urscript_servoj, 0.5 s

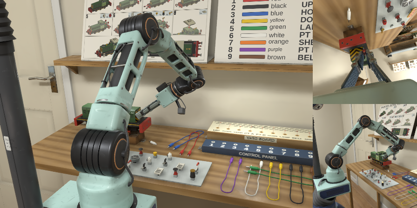R joints -3 41 -15 90 65 80 49, 569 150 941, 0 82 -58, -100 0 1, 11. Torso joints 273. Base. Camera -542 -390 1376, 88 37 -31, 37 -93 -5
servoj([-0.0444, 0.7104, -0.2702, 1.5783, 1.1364, 1.3970, 0.8521])
rq_move(235)
set_torso([0.273])
set_base([0.000, 0.000, 0.0000])

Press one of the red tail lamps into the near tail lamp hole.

servoj([-0.0507, 0.7195, -0.2627, 1.5936, 1.1456, 1.3759, 0.8358])
rq_move(255)
